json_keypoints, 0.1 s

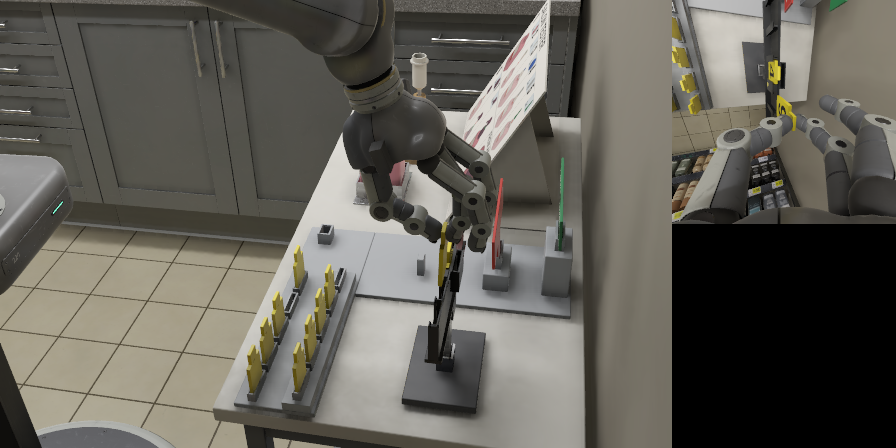R 745 -51 283, 33 3 -94, 94 -7 33, 0, tips 0 0 171, 30 54 178, 0 21 181, -30 54 178. Base. Camera 814 -834 835, -19 80 -57, 98 19 -6
{"arm": {"points": [705.9, -54.0, 395.9, 736.0, -50.2, 279.4, 754.9, -51.6, 285.9], "thumb": [0.0, -0.3, 171.0], "index": [30.3, 54.3, 178.0], "middle": [0.0, 21.3, 181.3], "ring": [-30.3, 54.1, 177.8]}, "base": [0.0, 0.0, 0.000]}

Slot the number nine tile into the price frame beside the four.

{"arm": {"points": [702.3, -53.2, 391.1, 734.4, -49.8, 275.1, 753.1, -51.2, 282.0], "thumb": [0.0, 1.8, 170.3], "index": [30.3, 55.0, 178.0], "middle": [0.0, 12.0, 178.4], "ring": [-30.3, 54.3, 177.8]}, "base": [0.1, 0.0, 0.000]}
